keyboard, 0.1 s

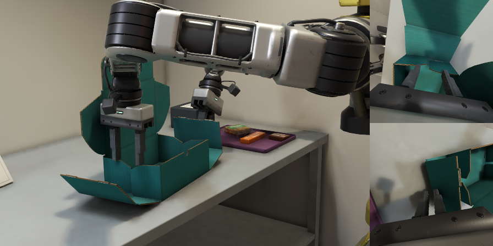R 36 343 1318, -23 89 -40, -43 -46 -78, 13. L -134 315 1033, -3 100 1, -86 -3 51, 52. Base. Camera 406, -1 23 97, 100 3 0

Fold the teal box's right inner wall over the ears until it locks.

R> a4 r7 s7 k1 j1 z19 L> x1
